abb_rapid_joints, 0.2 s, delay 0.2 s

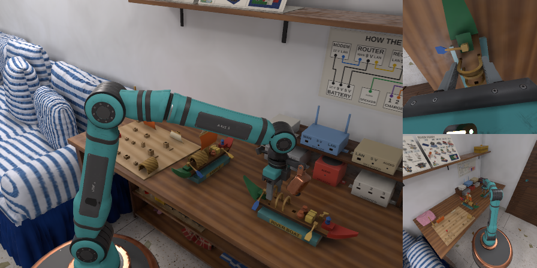R joints 47 10 97 1 73 40, 529 -498 877, 0 1 -100, 100 4 0, 49. Base. Camera -299 -938 1609, 63 61 -48, 69 -73 -1
MoveAbsJ [46.9,9.6,97.3,0.5,73.2,40.5], vmax, fine, tool0;
g_MoveTo 49.1;
Set_base [0.0,0.0,0.0];

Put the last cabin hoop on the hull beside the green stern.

MoveAbsJ [46.7,9.3,98.7,-0.2,71.0,40.9], vmax, fine, tool0;
g_MoveTo 39.1;
Set_base [0.0,0.2,0.0];
